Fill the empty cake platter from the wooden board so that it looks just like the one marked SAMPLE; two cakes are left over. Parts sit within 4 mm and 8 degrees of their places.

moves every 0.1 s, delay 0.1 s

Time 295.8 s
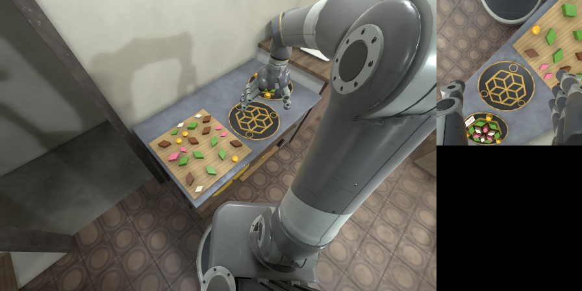C558 R552626376500600500400500508152t500408676i530590678m500590678r470590678e547523283

hold
Ri500503499r500503499
Ri500513494r500513494
Ri500520490r500520490
Ri500528483r500528483
Ri500521485r500521485
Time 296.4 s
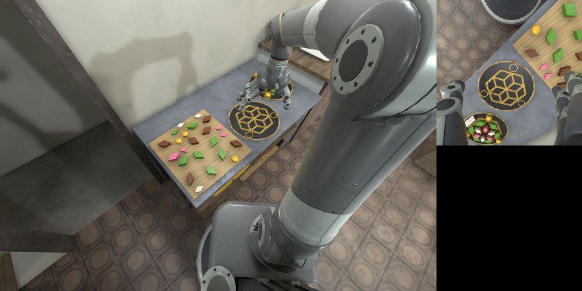C558 R552626376500600500400500508152t500408676i530611668m500590678r470611668e547523283

Ri500511491r500511491
Ri500505496r500505496
hold
Rt500501500i500507494m500499500r500507494
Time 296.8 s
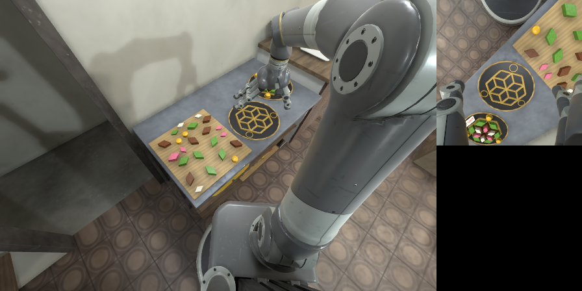C558 R552626376500600500400500508152t500407676i530620661m500590678r470620661e547523283

R498499500t500509500m500491500
R495499501t500512500m500488500
R492498502t500511499m500489499
R491498502t500509499m500490499
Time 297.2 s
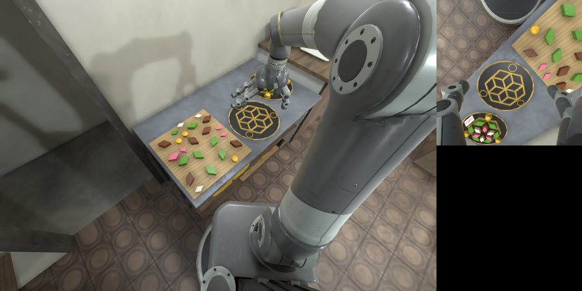C558 R550625377500600500400500508136t500419676i530624657m500578678r470624657e547523283

R488497502500501500500t500507500m500489500
R485496503t500507500m500488500
R480496504t500507500m500488500
R477497505500501501500t500507500m500488500
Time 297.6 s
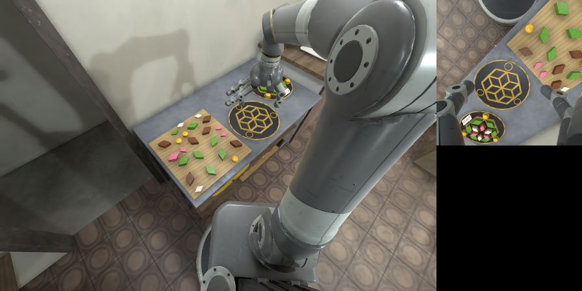C558 R543624378500600500400500509114t500427676i530625657m500564678r470625657e545523284

R474498506t500508500m500488500
R471499506500501501500t500508500m500488500
R468501506t500509500m500488500
R466504507500501501500t500509499m500488500
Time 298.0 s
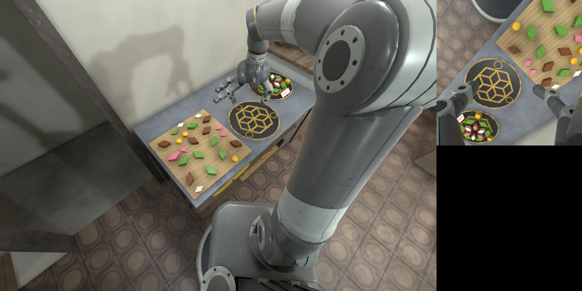C558 R530624381499600500401499511091t500435676i530625657m500550678r470625657e543525288

R466508507500502501500t500510499m500488500
R467510507501502501500t500510500m500488500
R467513507501502501500t500510500m500495500
R469517506500502501500t500511500m500495500
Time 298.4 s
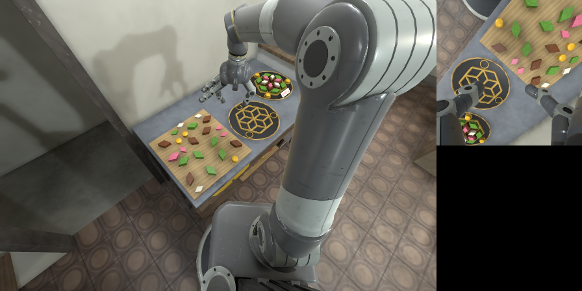C558 R515628384498600500401498514067t500446676i530625657m500537678r470625657e540527294

R472521506500502501500t500512500m500496500
R473523506501502501500t500512500
R475525505t500512500
R477527505501501501500t500503500m500493499
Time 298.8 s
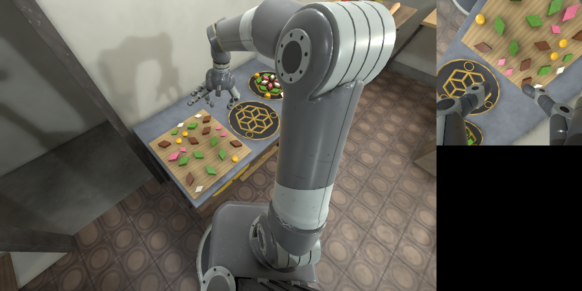C558 R503638387498600500402498517051t500459676i530625657m500533678r470625657e536531302

R480530504501502501500t500512497i500497503m500479494r500497503
R483531503501502501500t500502500i500500499m500498500r500500499
R484532503500502502500t500512498i500498502m500491497r500498502
R485532503t500500501i500502498m500512503r500502498
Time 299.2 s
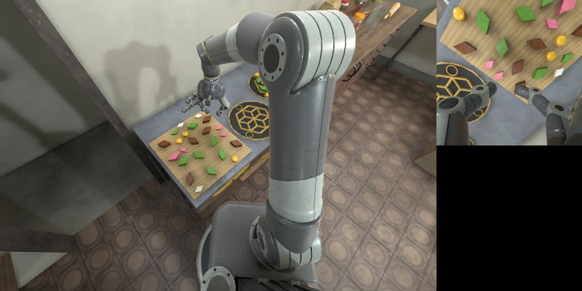C558 R495652389496600500402496520034t500466675i530623658m500523676r470623658e533536310

R488531502501501501500
R491528501
R494525501501501501500i500503497r500503497
R495523502
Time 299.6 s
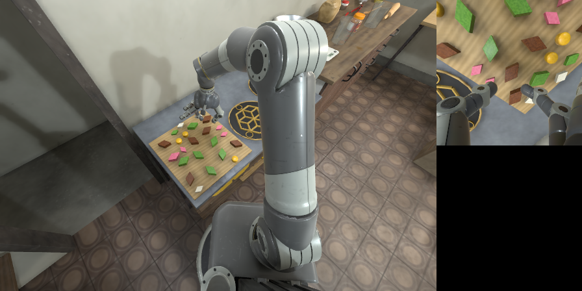C558 R490665390495600501403495522042t500466676i530622660m500532678r470622660e530541316

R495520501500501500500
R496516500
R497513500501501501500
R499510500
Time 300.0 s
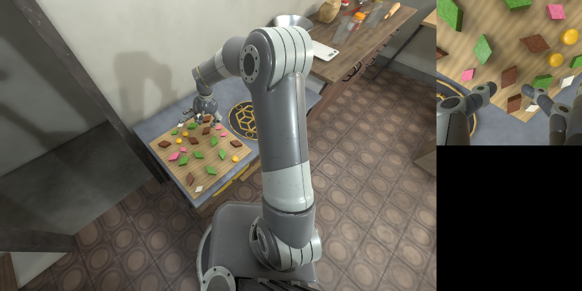C558 R488673390495600501403495523043t500466676i530622659m500532678r470622659e528545319

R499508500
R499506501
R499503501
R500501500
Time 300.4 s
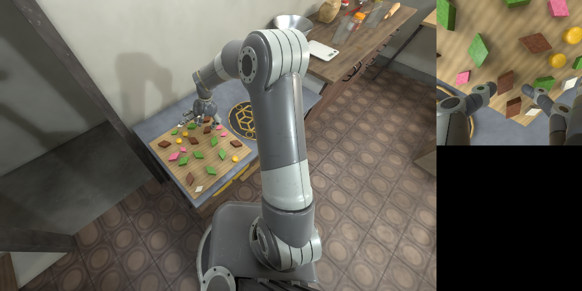C558 R488676391495600501403495523043t500466676i530622659m500532678r470622659e527546321

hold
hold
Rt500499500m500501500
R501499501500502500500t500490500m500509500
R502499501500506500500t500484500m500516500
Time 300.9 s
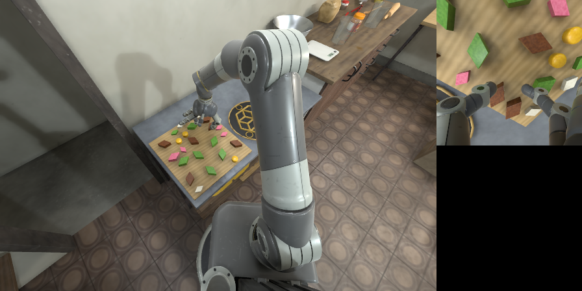C558 R488676391495600501403495524044t500465676i530622659m500533678r470622659e527546321

R502499502500510500500
R502499502500514500500
R502499503500519500500
R503499504500523499500
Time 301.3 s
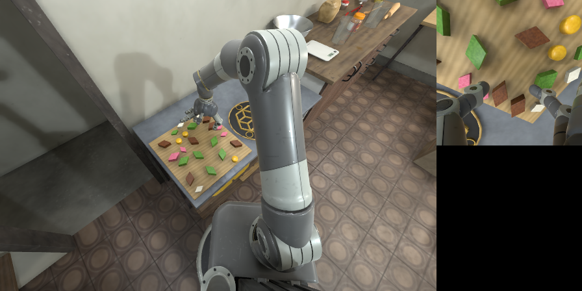C558 R489676391495600502409495541073t500451676i530622659m500547678r470622659e526546320

R504499504500526499500
R504499503500528500500
R504499504500528500500
R503499504499529500500
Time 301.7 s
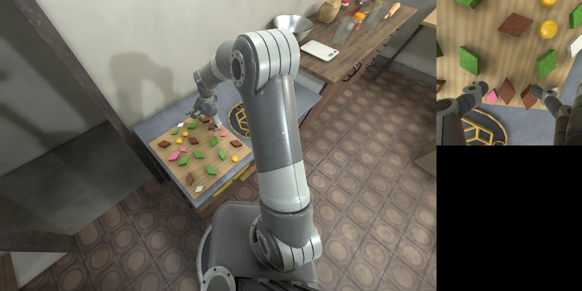C558 R491675393497600504434495575074t500450676i530622659m500548678r470622659e522546318

R503500503499529500500
R504500503500528499500
R503499503500528499500
R503500504500529500500
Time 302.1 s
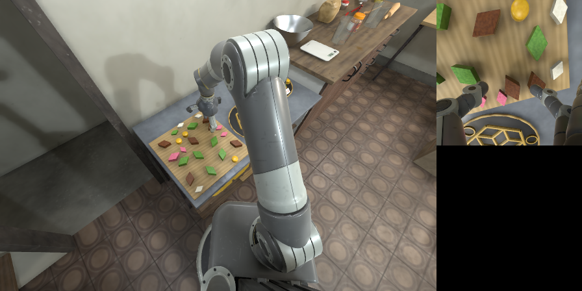C558 R492675395499600504473496596074t500450676i530622659m500548678r470622659e517546318

R504500504500529500500
R504500504500529500500
R503501504500528500500
R504501504499528500500
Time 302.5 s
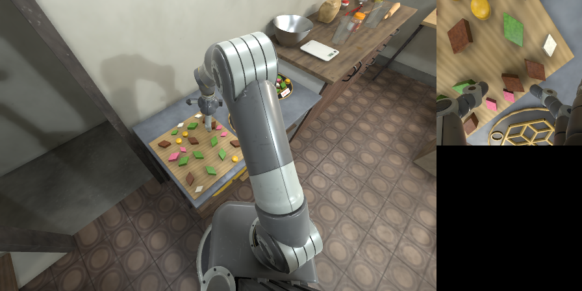C558 R494675397501600503518497598074t500450676i530622659m500548678r470622659e513548317

R504500504500525500500
R504501503500522500500
R503502502500517500500
R502501503500513500500
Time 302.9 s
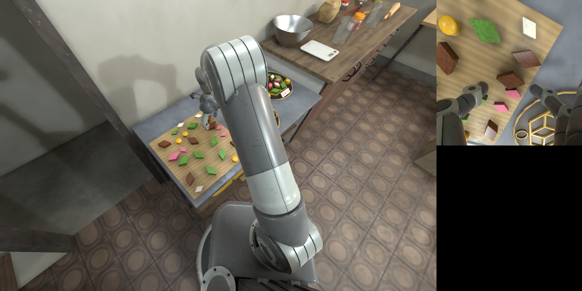C558 R495676398502600502553497585074t500450676i530622659m500548678r470622659e510550318

R501500502500509500500
R501500501500505500500
hold
hold
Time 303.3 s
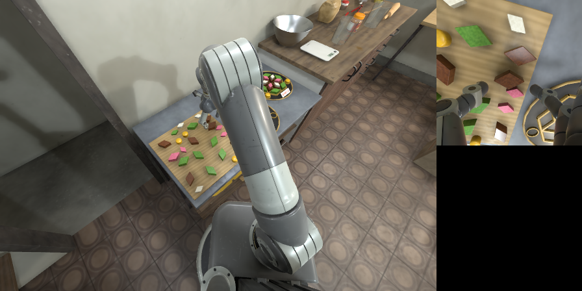C558 R496676399502600502563497577074t500450676i530622659m500548678r470622659e509550318

R500500500
hold
R500501500
R501507500
R501513500500499500500
R501515500
